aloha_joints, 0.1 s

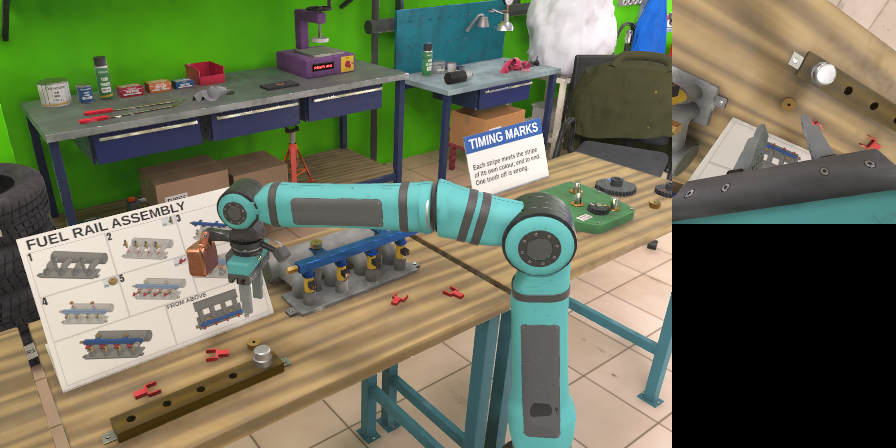R joints -38 1 93 0 86 1, 548 373 120, 0 0 -100, -60 80 0, 47. Base. Camera -399 882 816, 71 -55 -44, -62 -78 -2
[-0.655, 0.025, 1.618, -0.004, 1.497, 0.016, 0.43, 0.000, 0.000, 0.000]

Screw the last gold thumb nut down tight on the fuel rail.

[-0.669, 0.031, 1.680, -0.005, 1.430, -0.213, 0.43, 0.000, 0.000, 0.000]
